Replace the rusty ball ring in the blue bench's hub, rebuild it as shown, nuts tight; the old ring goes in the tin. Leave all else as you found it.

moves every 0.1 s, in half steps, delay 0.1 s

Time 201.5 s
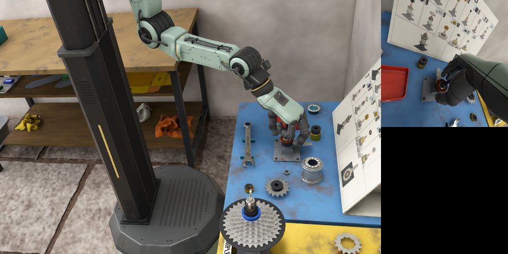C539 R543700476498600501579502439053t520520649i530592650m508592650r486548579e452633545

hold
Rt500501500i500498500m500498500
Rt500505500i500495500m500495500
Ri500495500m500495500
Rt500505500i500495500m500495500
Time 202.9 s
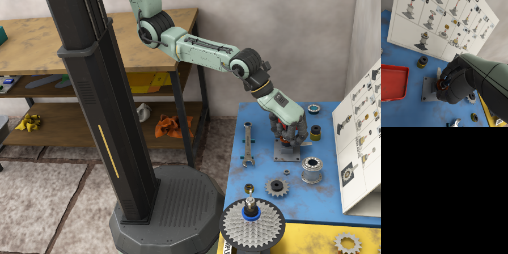C539 R543701476498600501579502439035t520528648i531582650m509582650r486549577e452633545

Rt501510499r500500497
Rr500500497
Rr500501497
hold
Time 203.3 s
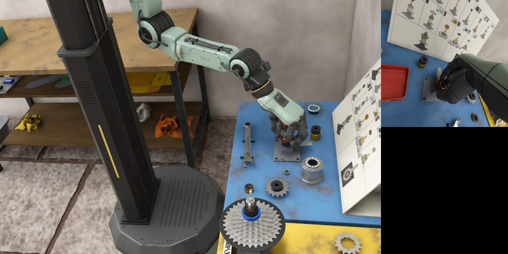C539 R543701476498600501579502439034t520529649i531582650m508582650r487549573e452633545

Rr500501497
R500494500
R500484500t500509498r500501497
R498468501
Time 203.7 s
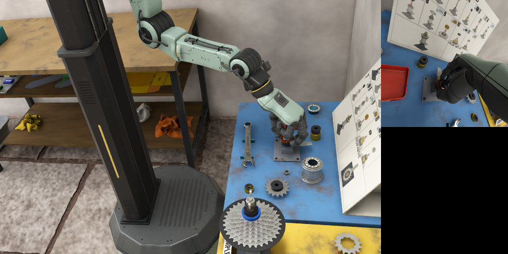C539 R543700476498600501579502439034t520528649i531582650m508582650r486550570e452633545

R498450501
R500422500t501510498r500501499
R502402499
R502400499
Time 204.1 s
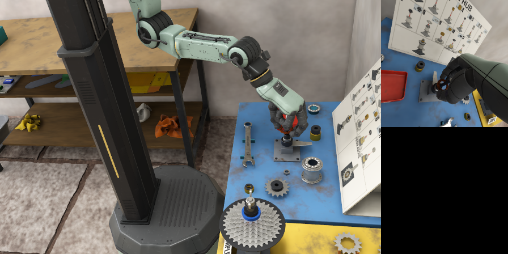C539 R543689476498600501579502439034t519528649i530581650m508582650r486551568e451633545

R501410502
R504434513502502499500
R506460530502506499500
R511480557501510502500
